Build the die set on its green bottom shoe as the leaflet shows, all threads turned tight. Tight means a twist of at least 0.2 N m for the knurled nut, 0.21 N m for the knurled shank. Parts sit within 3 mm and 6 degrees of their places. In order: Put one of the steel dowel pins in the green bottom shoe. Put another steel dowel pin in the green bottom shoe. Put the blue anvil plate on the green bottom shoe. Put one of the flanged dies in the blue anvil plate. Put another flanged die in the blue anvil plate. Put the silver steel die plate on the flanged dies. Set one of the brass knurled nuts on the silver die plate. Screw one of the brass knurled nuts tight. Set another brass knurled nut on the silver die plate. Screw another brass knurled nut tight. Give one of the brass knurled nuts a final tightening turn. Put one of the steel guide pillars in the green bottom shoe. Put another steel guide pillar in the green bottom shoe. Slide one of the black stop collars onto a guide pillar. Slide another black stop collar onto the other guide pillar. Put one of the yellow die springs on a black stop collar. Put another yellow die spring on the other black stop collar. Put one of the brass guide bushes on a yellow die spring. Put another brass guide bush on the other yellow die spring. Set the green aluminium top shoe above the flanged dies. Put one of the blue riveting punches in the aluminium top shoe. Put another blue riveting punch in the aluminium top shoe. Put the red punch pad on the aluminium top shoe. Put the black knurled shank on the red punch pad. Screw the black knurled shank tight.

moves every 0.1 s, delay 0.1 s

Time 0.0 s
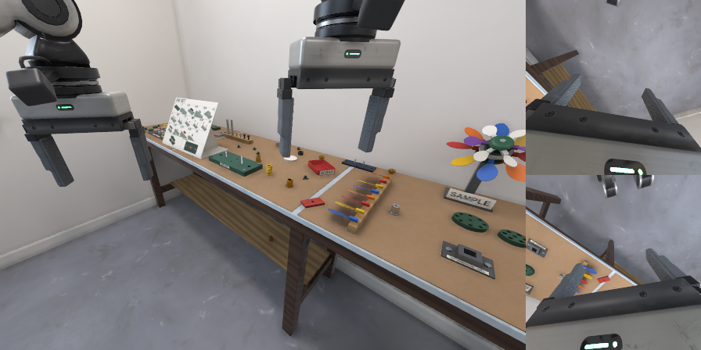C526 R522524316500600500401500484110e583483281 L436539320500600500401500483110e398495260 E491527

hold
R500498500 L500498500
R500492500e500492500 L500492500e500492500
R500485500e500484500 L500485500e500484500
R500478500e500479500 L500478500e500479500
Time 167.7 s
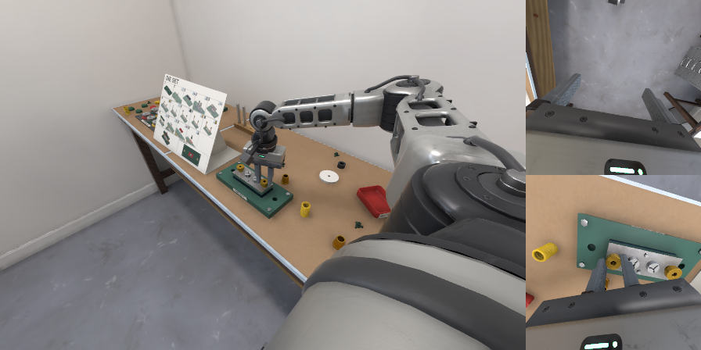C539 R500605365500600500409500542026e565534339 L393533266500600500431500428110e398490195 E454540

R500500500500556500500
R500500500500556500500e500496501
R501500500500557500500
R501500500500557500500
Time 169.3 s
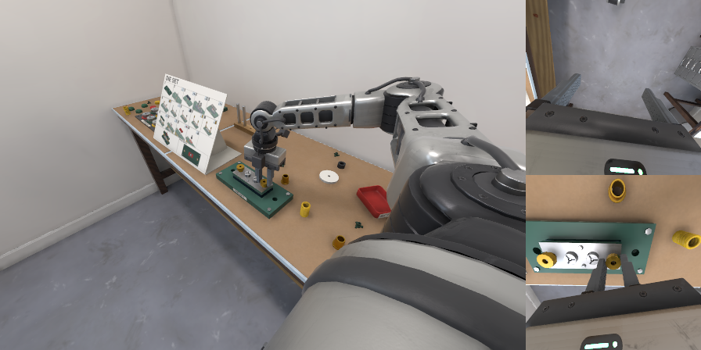C539 R500605365500600500580500441026e566535339 L393534266500600500431500428110e398490195 E454540

R500500499500556500500
R499500499500552500500
R499500499500533500500
R499500499500512500500
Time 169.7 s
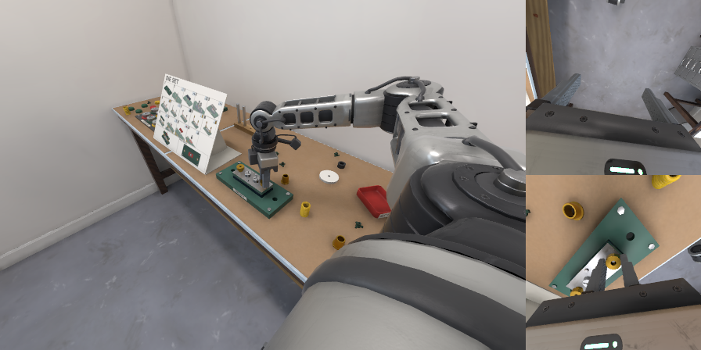C539 R500605365500600500516500401026e566535339 L393533266500600500431500428110e398490195 E454540

hold
hold
R499500499500498500510
R499500499500493500500
R500500500500474500500
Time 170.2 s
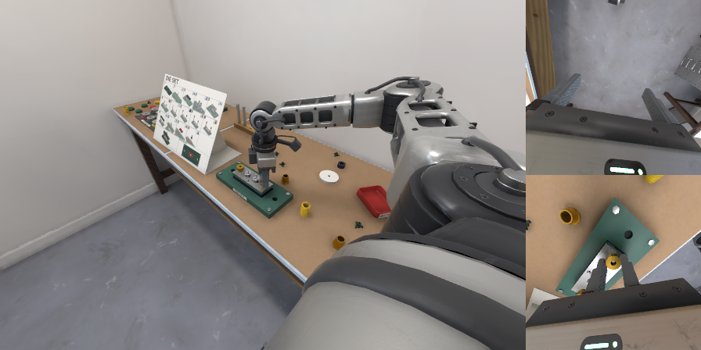C539 R500605365500600500512500401034e566535339 L393533266500600500431500428110e398490195 E454540

R500500501500455500500
R500500500500446500500
R500500500500444500500e501498500
R500500500500443500500
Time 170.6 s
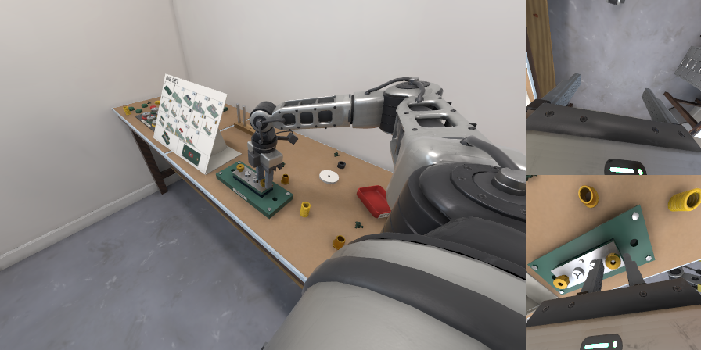C539 R500605365500600500563500422036e566535339 L394533266500600500431500428110e398490195 E454540

R500500500500443500500
R500500500499444500500
R500500500499444500500
R500500500500444500500e501498500
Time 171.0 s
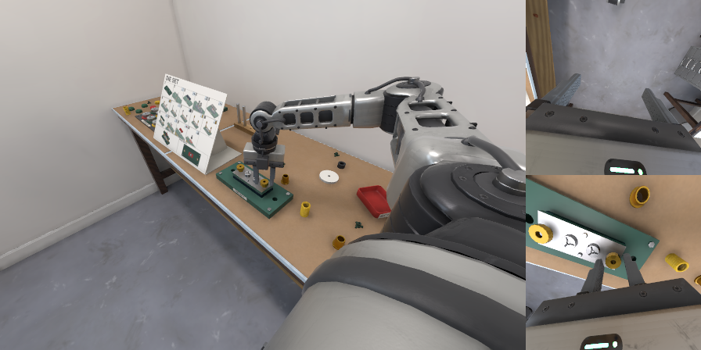C539 R500605365500600500600500495036e566535339 L394533266500600500431500428110e398490195 E454540

R500500501501444500500
R500500501500444500500
R500500500500443500500
R500500500500443500500e501498500
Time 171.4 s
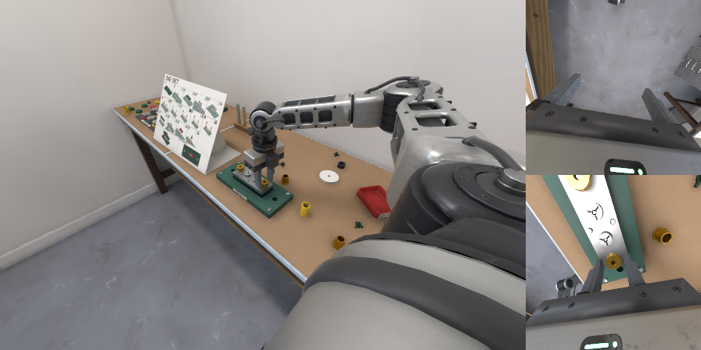C539 R500605365500600500563500578036e566535339 L394533266500600500431500428110e398490195 E454540

R500500500500444500500
R500500500500444500500
R500500500500444500500
R500500500500444500500
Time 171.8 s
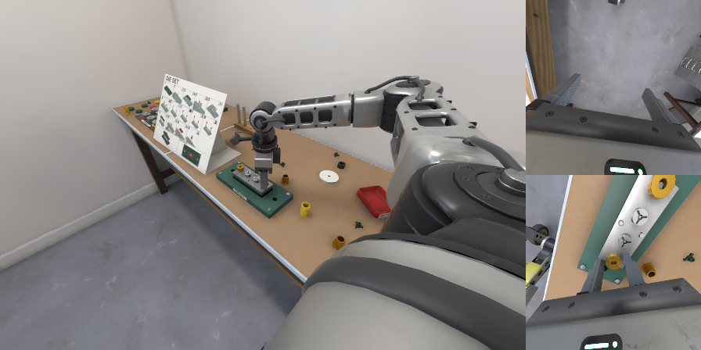C539 R500605365500600500485500599036e566535339 L394534266500600500431500428110e398490195 E454540

R500500500500443500500e499498501
R501500500499443500500
R500499500500444500500
R500500500500444500500
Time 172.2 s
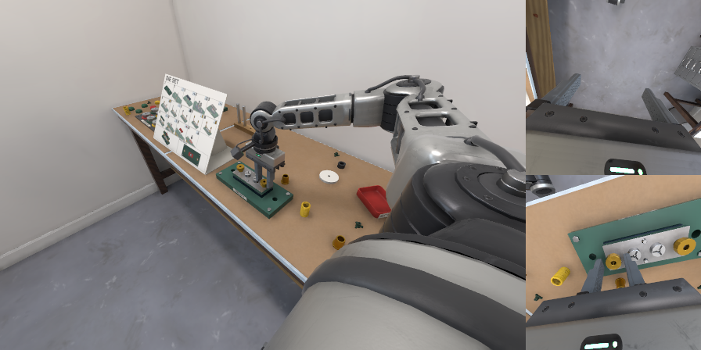C539 R500605365500600500422500563036e566534339 L393534266500600500431500428110e398490195 E454540

R500500500500444500500
R500500500500444500500
R500500500500443500500e499497501
R500500500500443500500
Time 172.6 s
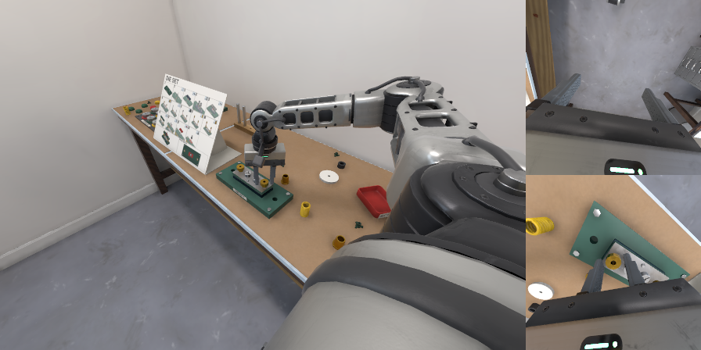C539 R500605365500600500401500485036e566535339 L393534266500600500431500428110e398490195 E454540

R500500500500447500500
R500501500500466500500
R500500500500486500464
R500500500500499500500
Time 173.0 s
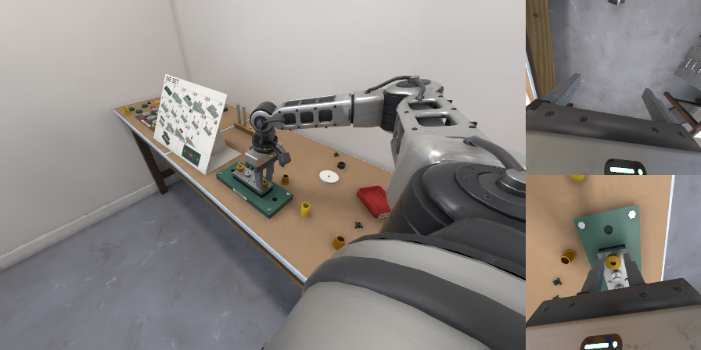C539 R500606365500600500435500424036e566534339 L394534266500600500431500428110e398490195 E454540

R500500500500509500500
R500500500500528500500
R500500500500546500500
R500500500500555500500
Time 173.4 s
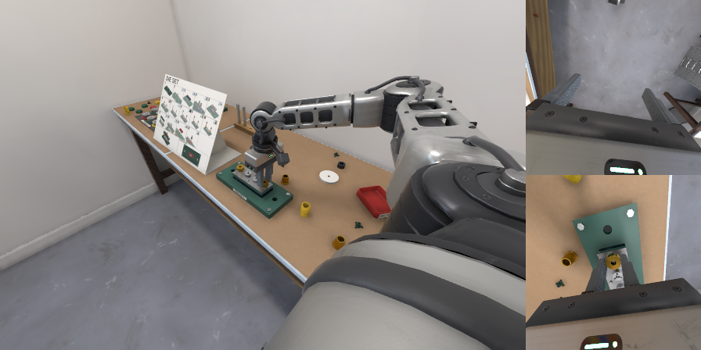C539 R500606365500600500424500436026e566534339 L393534266500600500431500428110e398490195 E454540

R500500500500556500500e499499501
R500500500500556500500
R500500500500556500500
R500500500500557500500
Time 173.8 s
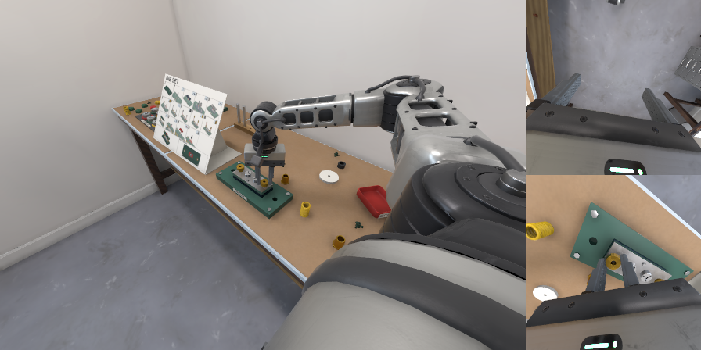C539 R500605365500600500401500512026e566534339 L393534266500600500431500428110e398490195 E454540

R500500500500557500500e499498501
R500500500500556500500
R500500500500556500500
R500500500500557500500
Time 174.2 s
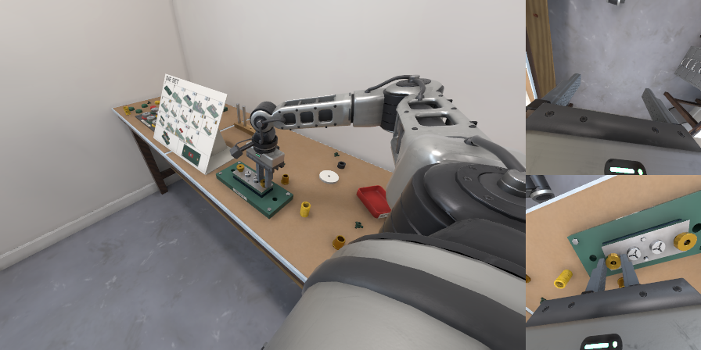C539 R500605365500600500442500582026e566534339 L394534266500600500431500428110e398490195 E454540

R500500499500557500500
R500500499500556500500
R500500499500556500500e499498501
R500500499500556500500
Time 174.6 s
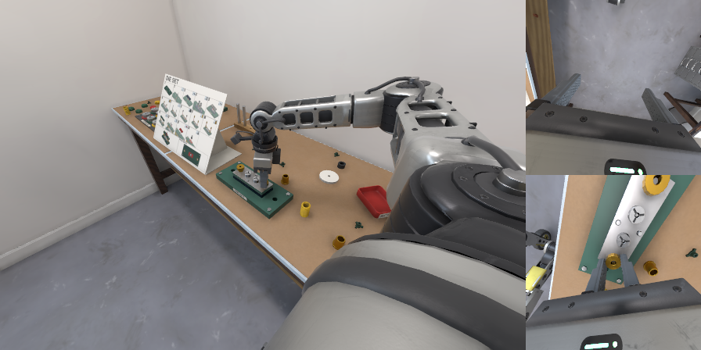C540 R500605365500600500522500598026e566535339 L394534266500600500431500428110e398490195 E454540

R500500499500556500500
R500500499500557500500
R500500499500557500500
R500500499500556500500
